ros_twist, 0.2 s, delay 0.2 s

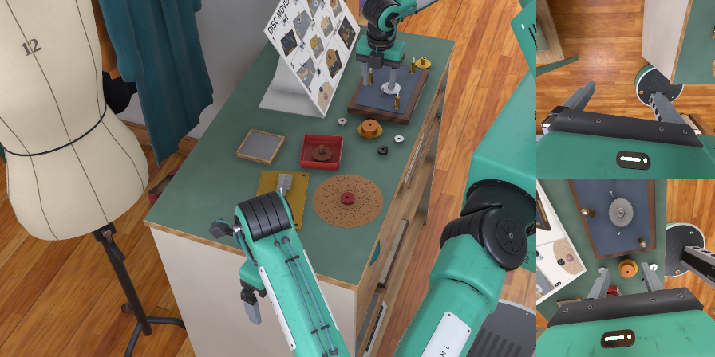R 518 -215 129, -1 0 -100, -98 -20 1, 57. L 348 489 224, 0 0 -100, 0 -100 0, 110. Base. Camera -75 965 1209, 44 -52 -73, -82 -57 -9

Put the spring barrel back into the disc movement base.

right_twist: {linear: {x: -0.010, y: 0.076, z: -0.140}, angular: {x: 0.00, y: 0.00, z: 0.00}}
right_gripper: {position: 0.057}
left_twist: {linear: {x: 0.000, y: 0.000, z: 0.000}, angular: {x: 0.00, y: 0.00, z: 0.00}}
left_gripper: {position: 0.110}
cmd_vel: {linear: {x: 0.000, y: 0.000}, angular: {z: 0.00}}
